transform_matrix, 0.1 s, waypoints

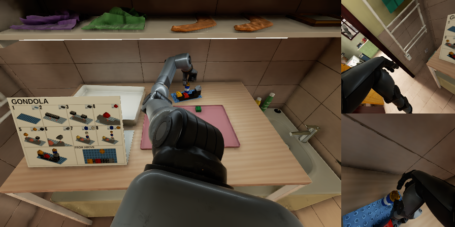R 174 -885 82, 0 -1 -100, -36 -93 1, 17, tips 18 22 108, 26 68 109, 6 44 75, -13 40 67. L 552 86 348, 0 0 -100, -100 0 0, 96, tips 17 13 122, 29 -106 123, 6 -107 125, -18 -107 121. Base. Head -75 45. Camera 72 -79 594, 19 -69 -70, -96 -27 0
right matrix: 0.935 -0.355 -0.004 0.174 -0.355 -0.935 -0.005 -0.885 -0.002 0.006 -1.000 0.082; gripper: 0.017; thumb: 0.018 0.022 0.108; index: 0.026 0.068 0.109; middle: 0.006 0.044 0.075; ring: -0.013 0.040 0.067
left matrix: 0.000 -1.000 -0.001 0.552 -1.000 0.000 0.000 0.086 0.000 0.001 -1.000 0.348; gripper: 0.096; thumb: 0.017 0.013 0.122; index: 0.029 -0.106 0.123; middle: 0.006 -0.107 0.125; ring: -0.018 -0.107 0.121
base: 0.000 0.000 0.000
head: -1.302 0.779

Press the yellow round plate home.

right matrix: 0.951 -0.309 -0.003 0.175 -0.309 -0.951 -0.007 -0.885 0.000 0.008 -1.000 0.083; gripper: 0.015; thumb: 0.018 0.023 0.107; index: 0.026 0.065 0.109; middle: 0.006 0.044 0.074; ring: -0.013 0.040 0.066
left matrix: 0.000 -1.000 -0.001 0.552 -1.000 0.000 0.000 0.087 0.000 0.001 -1.000 0.349
head: -1.297 0.779
